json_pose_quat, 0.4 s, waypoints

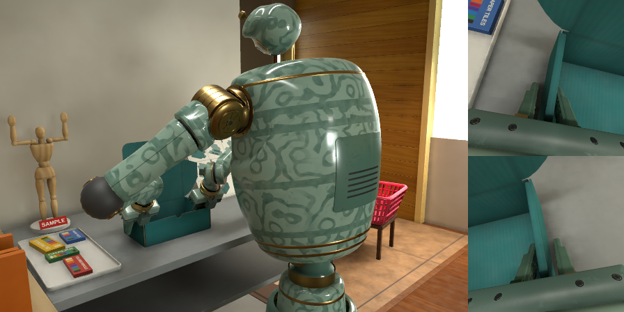R 491 37 756, 57 -1 -82, -2 -100 0, 26. L 504 280 757, 58 -1 -81, -1 -100 0, 26. Base. Camera -623 766 1209, 77 -62 -18, -63 -78 -2
{"right": {"position": [0.491, 0.037, 0.756], "rotation": [0.000, 0.954, -0.009, 0.300], "gripper": 0.026}, "left": {"position": [0.504, 0.280, 0.757], "rotation": [0.003, 0.952, -0.004, 0.306], "gripper": 0.026}, "base": [0.000, 0.000, 0.000]}

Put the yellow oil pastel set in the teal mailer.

{"right": {"position": [0.491, 0.032, 0.832], "rotation": [-0.002, 0.997, -0.013, 0.082]}, "left": {"position": [0.499, 0.286, 0.832], "rotation": [0.002, 0.996, -0.007, 0.084]}}
